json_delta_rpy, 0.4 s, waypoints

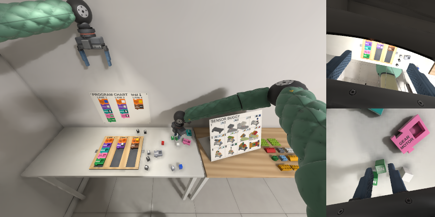R 679 -109 45, 0 1 -100, -82 -57 -1, 30. L 756 351 575, 0 0 -100, 0 -100 0, 110. Camera 150 2 758, 77 0 -63, 0 -100 0

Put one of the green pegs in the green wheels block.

{"right": {"position": {"x": 0.0, "y": 1.2, "z": -16.9}, "rotation": {"roll": 0.0, "pitch": -0.1, "yaw": 0.1}}, "left": {"position": {"x": 0.4, "y": 0.6, "z": -0.4}}}
